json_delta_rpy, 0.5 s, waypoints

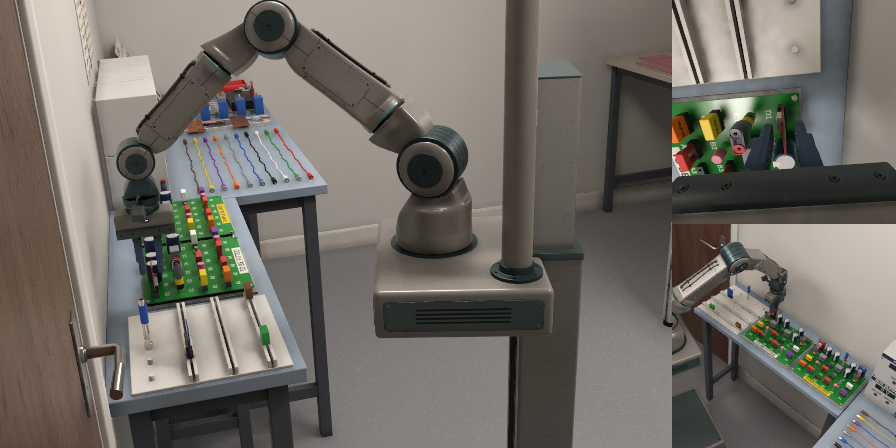R 617 13 80, 1 0 -100, 95 31 0, 24. Base. Camera 104 1454 725, 9 -93 -36, -100 -7 -6

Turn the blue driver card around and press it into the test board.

{"arm": {"position": {"x": -15.1, "y": 26.6, "z": 36.5}}, "base": {"forward": -0.1, "left": 0.0, "turn_left": 0.0}}
